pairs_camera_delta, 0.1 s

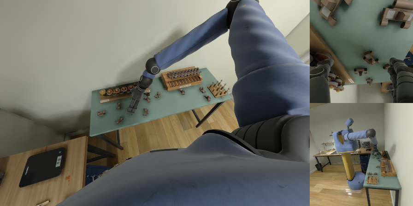R -183 -4 807, -50 51 70, 3 82 -58, 152, tips 0 -91 176, 15 90 178, -15 89 178. Base. Head -16 57. Camera 1527, 0 -54 -84

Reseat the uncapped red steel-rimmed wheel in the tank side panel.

position x=-2 y=+1 z=+2 grip=-1 thumb thumb_x=+0 thumb_y=+1 thumb_z=+1 index index_x=+0 index_y=+0 index_z=-1 middle middle_x=+0 middle_y=+0 middle_z=+0
